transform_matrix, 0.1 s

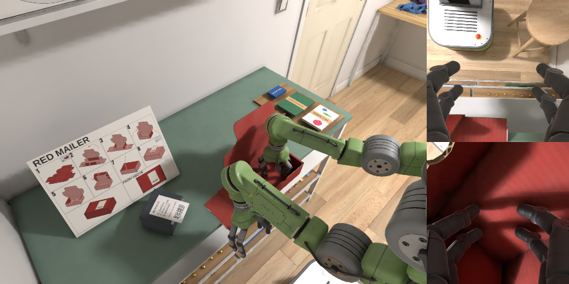R 506 -26 820, -4 -9 -99, 67 73 -9, 47, tips 19 -31 146, 18 33 146, -18 32 147, -18 -31 146. L 359 252 843, -36 2 -93, -3 100 4, 99, tips 18 58 147, 18 -57 147, -18 -58 147, -18 58 147. Base. Camera 149 587 1703, 52 -44 -73, -64 -77 0
right matrix: -0.739 0.673 -0.040 0.506 0.673 0.734 -0.091 -0.026 -0.032 -0.095 -0.995 0.820; gripper: 0.047; thumb: 0.019 -0.031 0.146; index: 0.018 0.033 0.146; middle: -0.018 0.032 0.147; ring: -0.018 -0.031 0.146
left matrix: -0.932 -0.025 -0.363 0.359 -0.037 0.999 0.024 0.252 0.362 0.036 -0.932 0.843; gripper: 0.099; thumb: 0.018 0.058 0.147; index: 0.018 -0.057 0.147; middle: -0.018 -0.058 0.147; ring: -0.018 0.058 0.147
base: 0.000 0.000 0.000

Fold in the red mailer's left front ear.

right matrix: -0.734 0.676 -0.061 0.503 0.678 0.726 -0.114 -0.027 -0.033 -0.125 -0.992 0.807; gripper: 0.074; index: 0.018 0.060 0.147; middle: -0.018 0.036 0.149
left matrix: -0.953 -0.027 -0.303 0.386 -0.030 1.000 0.004 0.247 0.303 0.013 -0.953 0.842; gripper: 0.100; index: 0.018 -0.058 0.147; middle: -0.018 -0.059 0.147; ring: -0.018 0.058 0.146
